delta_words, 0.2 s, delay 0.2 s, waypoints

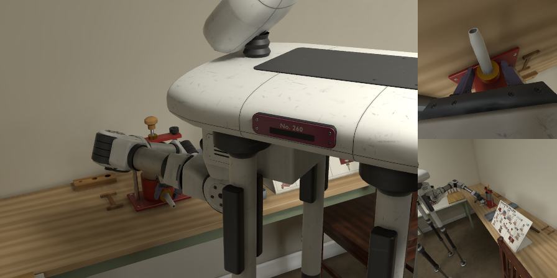R -193 843 1558, -38 86 34, -89 -24 -39, 60. Base. Camera 894, -2 38 93, 100 5 0

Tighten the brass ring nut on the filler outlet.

R down 1 tipaway 19 tipright 44 B500501500
